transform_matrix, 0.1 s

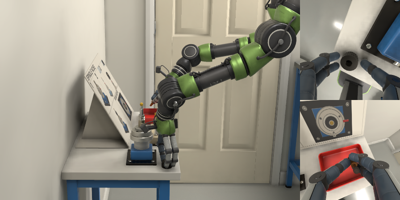R 526 -323 88, 52 -37 -77, -37 -91 19, 0, tips 0 -7 145, 12 7 146, -12 10 147. L 557 145 22, -4 17 -99, 20 -97 -17, 41, tips 0 30 145, 12 -28 146, -12 -28 146. Base. Camera 789 1486 626, -13 -95 -28, -99 13 0
right matrix: 0.770 -0.367 0.522 0.526 -0.185 -0.911 -0.369 -0.323 0.611 0.188 -0.769 0.088; gripper: 0.000; thumb: 0.000 -0.007 0.145; index: 0.012 0.007 0.146; middle: -0.012 0.010 0.147
left matrix: 0.980 0.195 -0.036 0.557 0.199 -0.966 0.166 0.145 -0.002 -0.170 -0.985 0.022; gripper: 0.041; thumb: 0.000 0.030 0.145; index: 0.012 -0.028 0.146; middle: -0.012 -0.028 0.146
base: 0.000 0.000 0.000

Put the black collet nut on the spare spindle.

right matrix: 0.770 -0.367 0.521 0.526 -0.185 -0.911 -0.368 -0.323 0.610 0.187 -0.770 0.089; thumb: 0.000 -0.003 0.143; index: 0.012 0.005 0.146; middle: -0.012 0.004 0.145
left matrix: 0.980 0.195 -0.037 0.557 0.199 -0.966 0.168 0.145 -0.003 -0.172 -0.985 0.021; gripper: 0.036; thumb: 0.000 0.026 0.145; index: 0.012 -0.024 0.146; middle: -0.012 -0.024 0.146
